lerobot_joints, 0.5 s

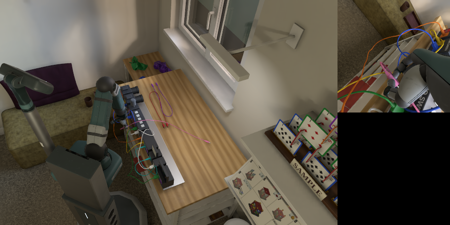R joints -12 40 124 -2 -41, 472 75 831, -11 -42 -90, 64 67 -39, 0, tips 20 36 106, 19 54 108, 6 45 63. Torso joints 679. Base. Camera -526 -606 2351, 62 23 -75, 38 -92 4
{"j1.pos": -11.8, "j2.pos": 40.5, "j3.pos": 123.6, "j4.pos": -1.6, "j5.pos": -40.7, "grip.pos": 0, "thumb_x.pos": 20.0, "thumb_y.pos": 35.8, "thumb_z.pos": 106.2, "index_x.pos": 18.8, "index_y.pos": 54.4, "index_z.pos": 107.9, "middle_x.pos": 6.5, "middle_y.pos": 45.4, "middle_z.pos": 62.5, "t1.pos": 679.3, "forward.pos": 0.0, "left.pos": 0.0, "turn_left.pos": 0.0}

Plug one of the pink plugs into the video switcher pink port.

{"j1.pos": -11.5, "j2.pos": 41.7, "j3.pos": 123.0, "j4.pos": -2.4, "j5.pos": -40.9, "grip.pos": 0, "thumb_x.pos": 21.7, "thumb_y.pos": 53.9, "thumb_z.pos": 96.3, "index_x.pos": 23.3, "index_y.pos": 36.7, "index_z.pos": 93.6, "middle_x.pos": 6.5, "middle_y.pos": 45.5, "middle_z.pos": 62.5, "t1.pos": 679.4, "forward.pos": -0.3, "left.pos": 0.0, "turn_left.pos": 0.0}
